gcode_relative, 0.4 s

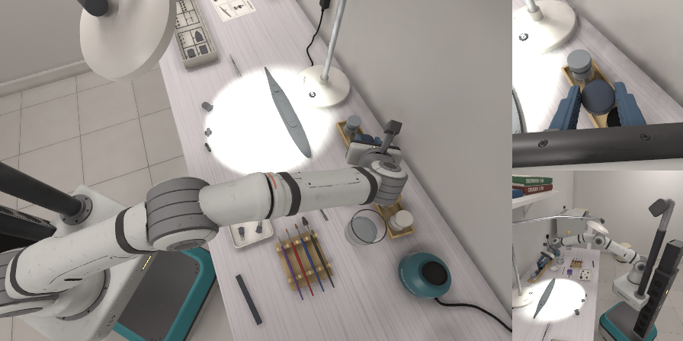R 589 634 98, -16 79 -60, 98 21 0, 39. Camera 515 190 718, -23 36 -91, 90 43 -6

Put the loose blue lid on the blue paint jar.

G91 G1 X-5.8 Y26.0 Z-20.5 A0.0 B0.0 C0.0 S0.2
